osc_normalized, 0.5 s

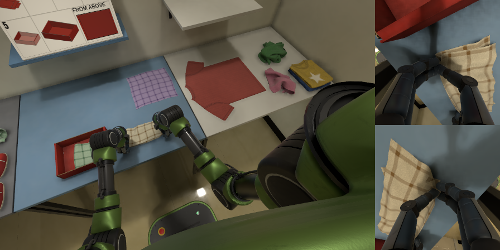R 537 -96 19, -1 0 -100, -88 -48 0, 0, tips 0 -5 146, 12 5 147, -12 5 147. L 537 103 19, 0 0 -100, 88 -48 0, 0, tips 0 3 140, 12 -5 144, -12 -5 144. Base. Camera 95 -27 842, 46 -21 -86, -41 -91 0

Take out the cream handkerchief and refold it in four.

[-0.044, -0.024, 0.012, 0.000, 0.000, 0.000, 0.69, 0.000, -0.273, 0.104, 0.000, 0.226, 0.072, 0.000, 0.229, 0.070, 0.000, 0.000, 0.000, 0.000, 0.000, 0.000, 1.00, 0.000, 0.000, 0.000, 0.000, 0.000, 0.000, 0.000, 0.000, 0.000, 0.000, 0.000, 0.000]
